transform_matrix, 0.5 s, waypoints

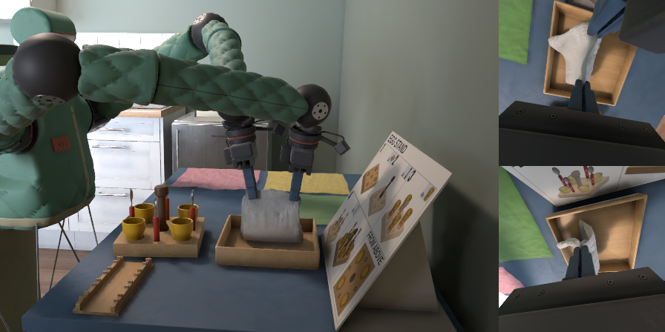R 873 -245 124, -14 14 -98, 12 -98 -15, 2. L 780 -255 122, 21 0 -98, 13 -99 2, 3. Base. Camera 993 -1276 419, -21 95 -22, 98 22 2
right matrix: 0.982 0.122 -0.141 0.873 0.142 -0.981 0.136 -0.245 -0.121 -0.153 -0.981 0.124; gripper: 0.002
left matrix: 0.970 0.128 0.208 0.780 0.130 -0.991 0.004 -0.255 0.206 0.024 -0.978 0.122; gripper: 0.003
base: 0.000 0.000 0.000

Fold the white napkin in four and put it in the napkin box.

right matrix: 0.982 0.122 -0.146 0.877 0.153 -0.964 0.219 -0.277 -0.114 -0.238 -0.965 0.094; gripper: 0.000
left matrix: 0.970 0.128 0.205 0.783 0.119 -0.991 0.056 -0.287 0.211 -0.030 -0.977 0.093; gripper: 0.000
